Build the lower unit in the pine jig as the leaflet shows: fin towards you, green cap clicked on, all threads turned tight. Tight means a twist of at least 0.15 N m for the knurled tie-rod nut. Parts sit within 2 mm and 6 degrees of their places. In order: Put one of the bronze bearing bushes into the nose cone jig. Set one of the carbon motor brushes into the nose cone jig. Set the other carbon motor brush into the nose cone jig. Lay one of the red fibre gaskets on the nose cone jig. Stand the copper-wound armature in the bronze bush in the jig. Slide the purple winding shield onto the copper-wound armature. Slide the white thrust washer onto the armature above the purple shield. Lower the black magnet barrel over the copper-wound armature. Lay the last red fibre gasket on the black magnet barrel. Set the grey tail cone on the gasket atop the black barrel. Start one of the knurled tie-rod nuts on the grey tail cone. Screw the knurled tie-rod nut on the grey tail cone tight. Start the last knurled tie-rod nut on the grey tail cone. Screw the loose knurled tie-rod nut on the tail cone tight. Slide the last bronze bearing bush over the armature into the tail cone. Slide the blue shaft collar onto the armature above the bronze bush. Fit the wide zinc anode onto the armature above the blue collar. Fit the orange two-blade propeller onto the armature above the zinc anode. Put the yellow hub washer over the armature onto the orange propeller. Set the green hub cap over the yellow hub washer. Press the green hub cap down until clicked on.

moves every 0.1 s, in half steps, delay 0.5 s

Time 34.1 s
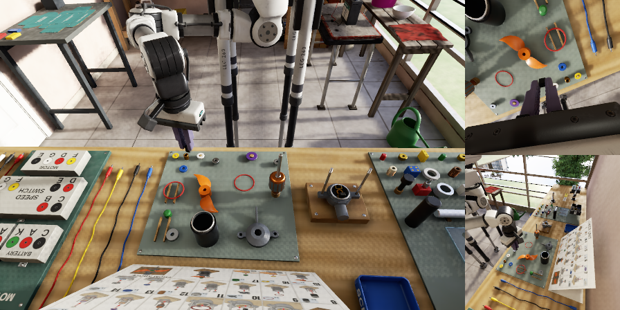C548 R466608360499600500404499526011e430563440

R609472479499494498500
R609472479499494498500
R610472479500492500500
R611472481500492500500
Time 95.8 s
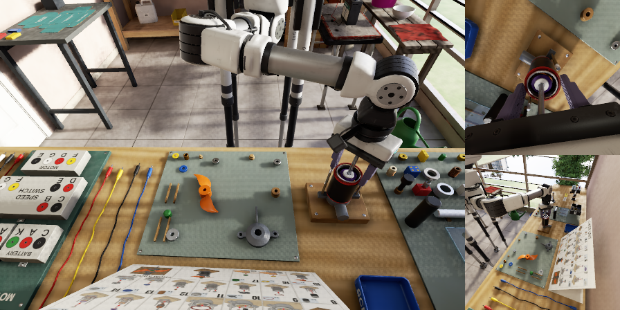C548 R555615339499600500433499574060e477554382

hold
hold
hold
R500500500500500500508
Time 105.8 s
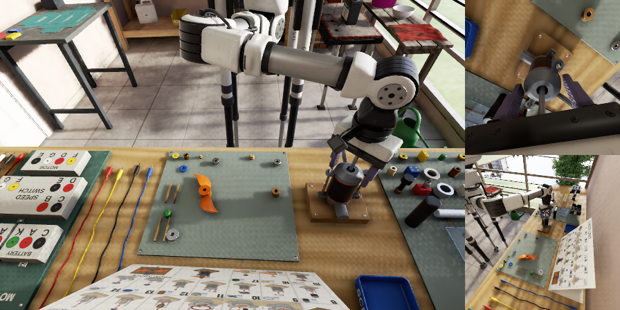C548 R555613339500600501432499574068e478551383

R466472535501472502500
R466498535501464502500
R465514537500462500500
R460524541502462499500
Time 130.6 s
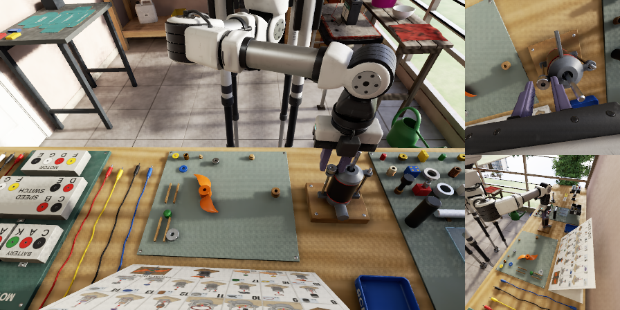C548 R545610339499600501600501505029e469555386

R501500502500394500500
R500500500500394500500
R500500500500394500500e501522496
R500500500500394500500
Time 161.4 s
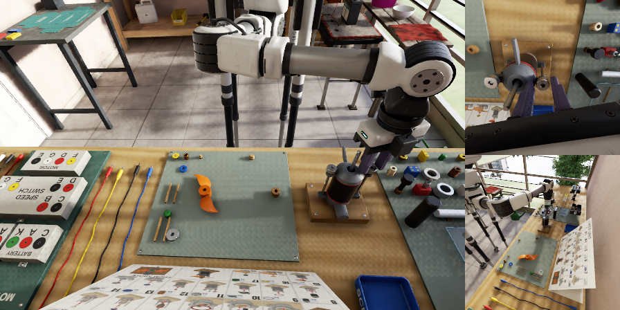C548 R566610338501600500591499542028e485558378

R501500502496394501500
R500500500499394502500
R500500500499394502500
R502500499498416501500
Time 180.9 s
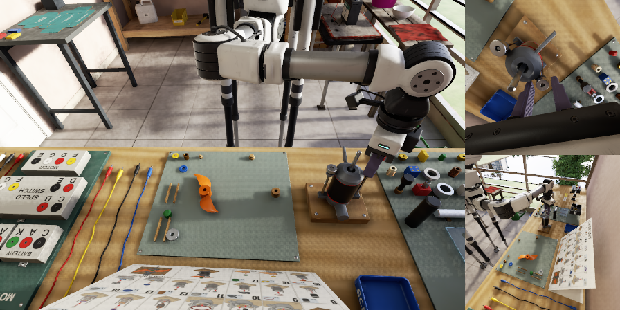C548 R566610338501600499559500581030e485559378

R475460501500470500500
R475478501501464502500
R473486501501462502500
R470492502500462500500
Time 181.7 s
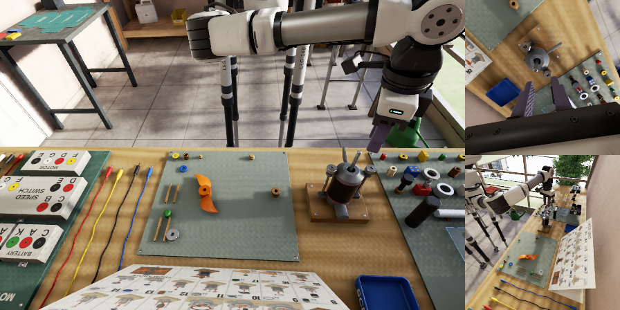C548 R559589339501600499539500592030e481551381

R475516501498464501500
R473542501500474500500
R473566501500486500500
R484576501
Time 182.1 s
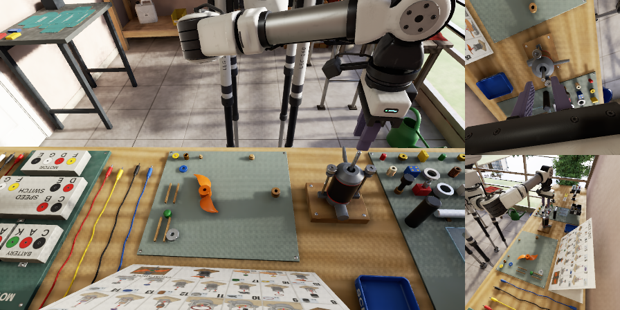C548 R552589339501600500511500599030e476550384

R494570500
R500552500
R500534500
R500516500
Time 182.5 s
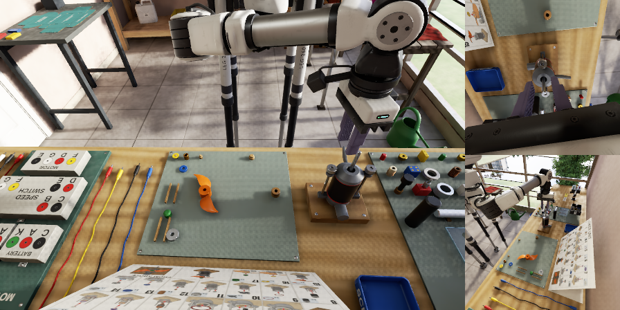C548 R547595340501600500489500599030e470555386

hold
hold
R500500500500500500480
hold
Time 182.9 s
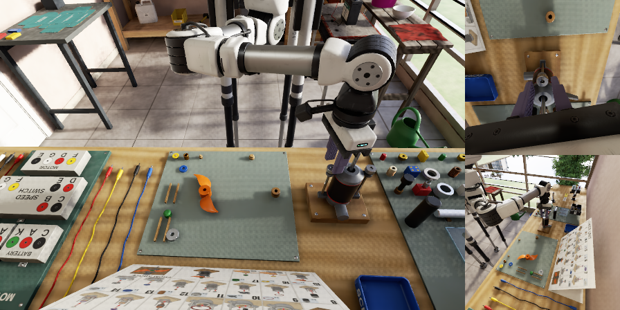C548 R545608340501600499488501599030e468561386

hold
hold
hold
hold
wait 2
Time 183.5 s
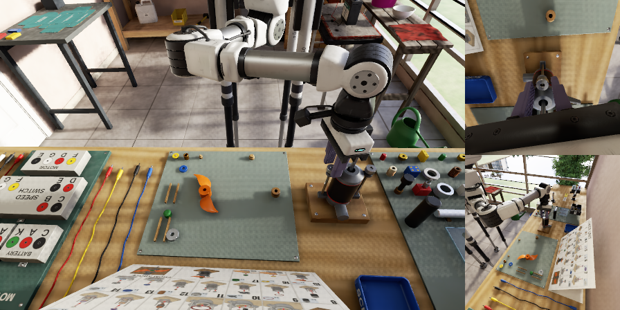C548 R545610340501600499488501599030e468561386

R500500500500528500500
R500500500502556499500
R500500500500498500500
hold
hold
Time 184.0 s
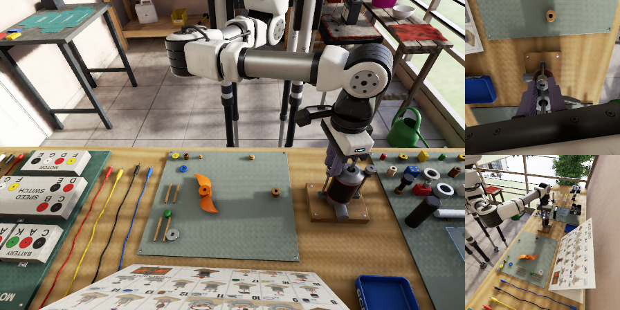C548 R545610340501600499488501599020e468561386

hold
hold
R500500500500510500500
R500500500500520500500
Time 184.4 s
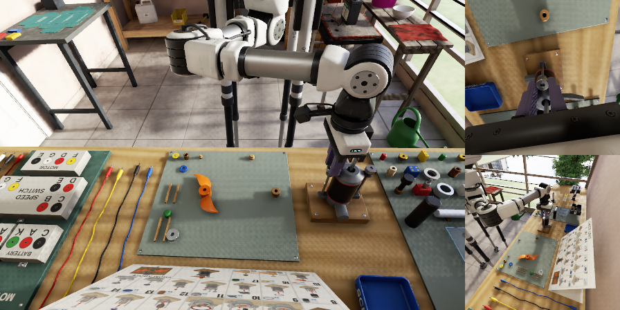C548 R545610340501600499494501600020e468561386

R500500500500524500500
R500500500500524500500
R500500500500518500500
hold
hold
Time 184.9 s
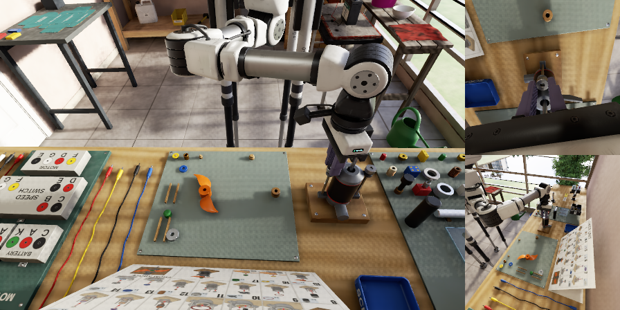C548 R545610340501600499497501600020e468561386

R500500500500502500510
R500500500500502500509
hold
hold
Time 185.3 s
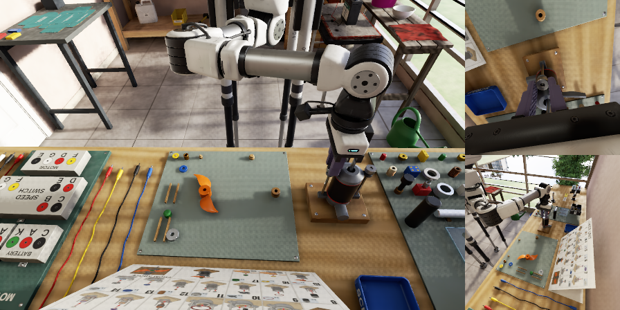C548 R545610339500600499510500599020e469560386

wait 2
R498496501
R496476501
R487454506
R460448520500498500500
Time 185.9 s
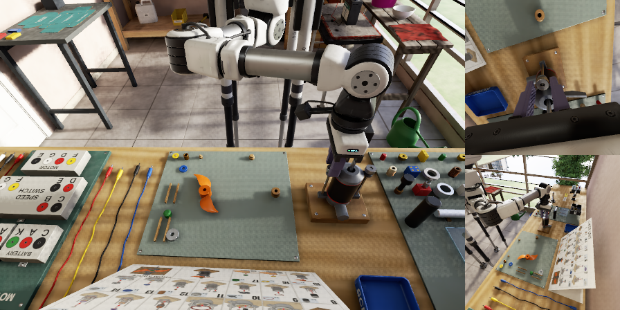C548 R545610339500600500511500599029e469560386

R429462535500498500503
R410490540
R402516545500498500500
R402532545
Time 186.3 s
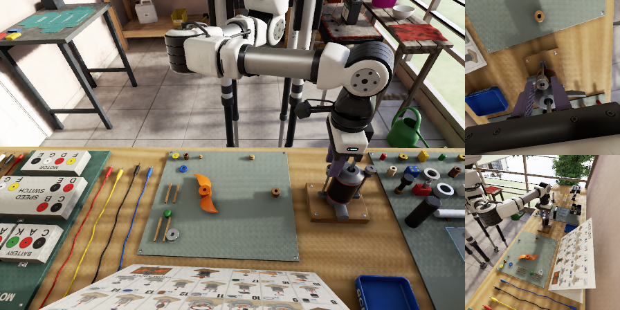C548 R545606340501600500511500599029e468557387

R404536544502498501500
R404538544502498501500
R404540544e441536584
R404540544e446536588
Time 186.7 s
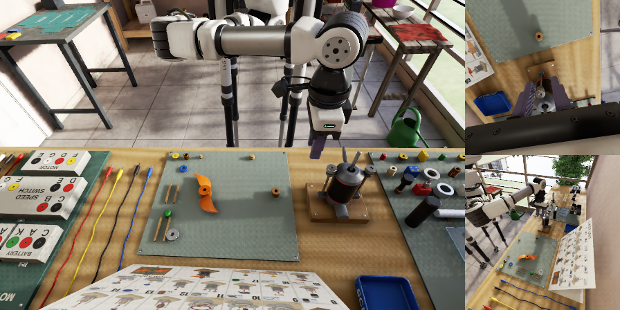C548 R529601347501600499510501599032e453557399

R404538544501498502500e453536590
R404538544e459534595
R404538544
R404538544502498499500
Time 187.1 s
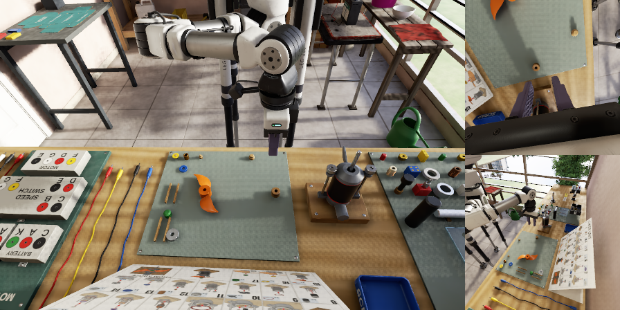C548 R509609357501600499509501600032e439564417

R404538544
R404538542501498502500
R406538543
R408540543501498502500
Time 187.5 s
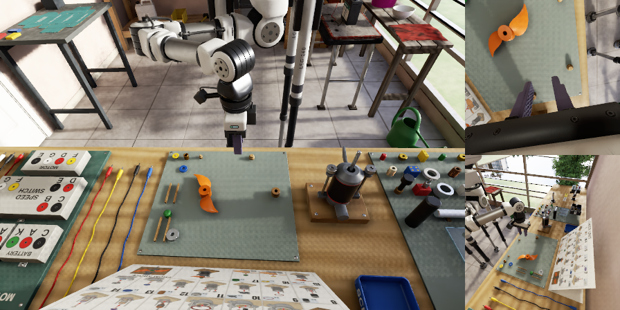C548 R488617366500600499508501600032e430572437

R412542540
R432538530
R457532518
R480518510
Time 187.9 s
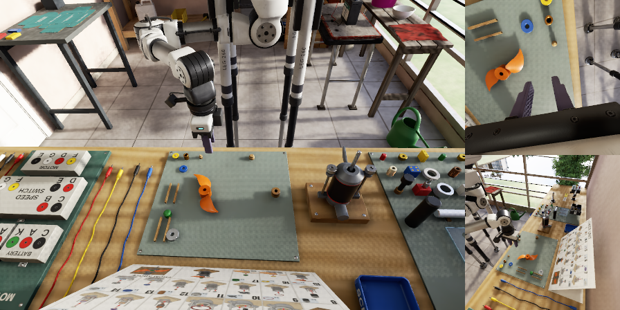C548 R468625376500600500506500600032e427577458

R493506504
hold
hold
R501520498
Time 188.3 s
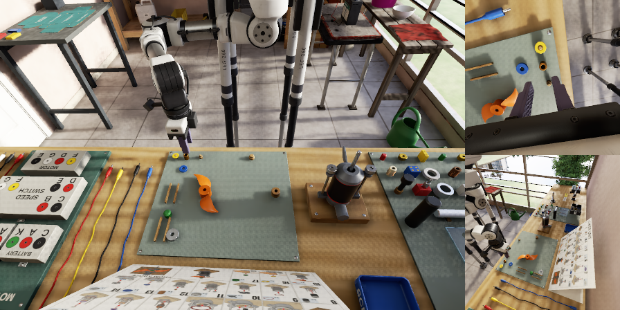C548 R452634384500600500505500600032e427581470

R499540498
R499542498
R500530500e502522501
R500514500
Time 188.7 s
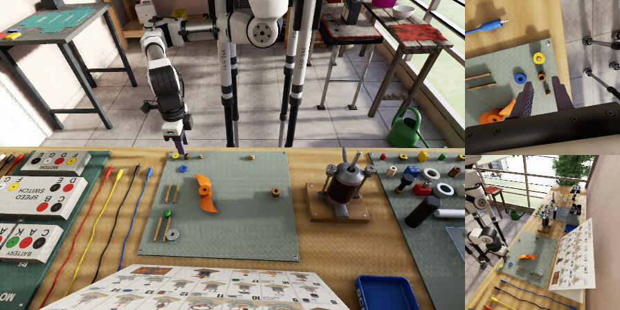C548 R450635385500600500505500600032e427582471

hold
R500500500
R500500500500500500479
hold
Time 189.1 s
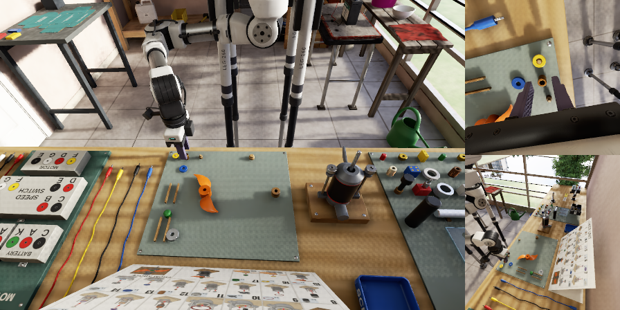C548 R450642384500600500505500600032e428586471

hold
hold
hold
hold
R500500500500500500495
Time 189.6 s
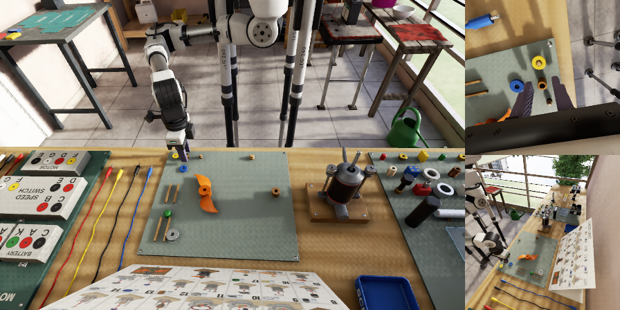C548 R450644384500600500505500600031e428586471

R500500500500500500504
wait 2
R502478499
R507452496
R524428489
R541418484
R560422477
R574434468
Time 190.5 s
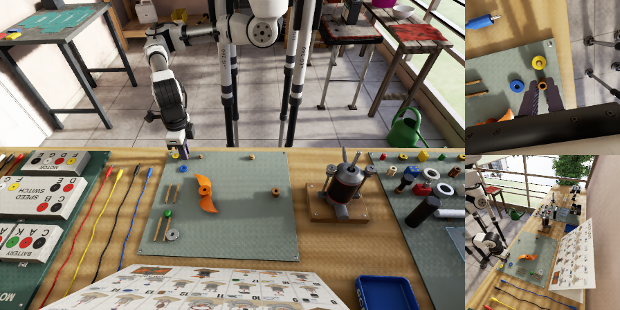C548 R450643384500600500505500600015e428586471

R583448464
R589456462
R591458462
R591460463
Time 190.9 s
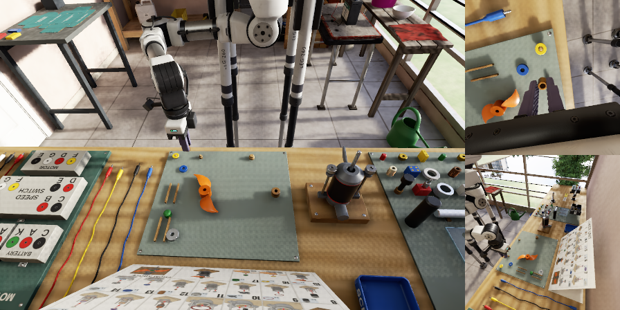C548 R456628382500600500505500600015e427577464

R591460462
R591462461
R591462461e535474411
R591460462
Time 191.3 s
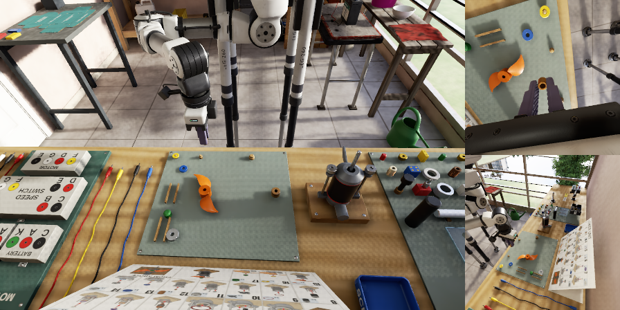C548 R474616374499600500505500600015e428569446

R591460461
R591460463
R591460463
R591460461
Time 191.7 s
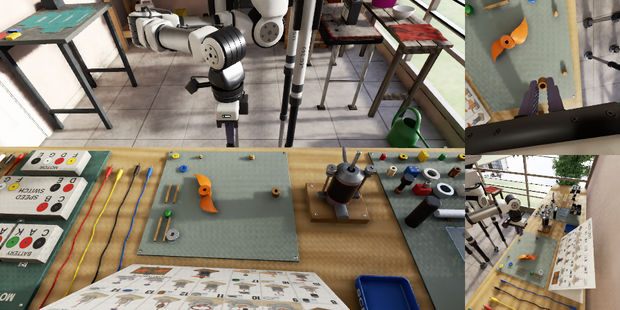C548 R494608365499600501505500600015e434562427

R591462462
R589462462
R589460462
R591460462
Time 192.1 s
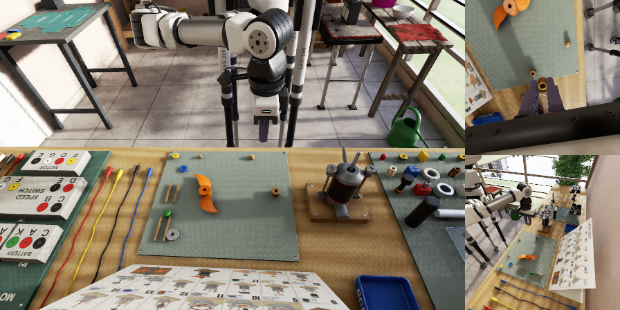C548 R513599357499600501505500600015e446555409

R591464461
R586470465
R567484473
R544496481
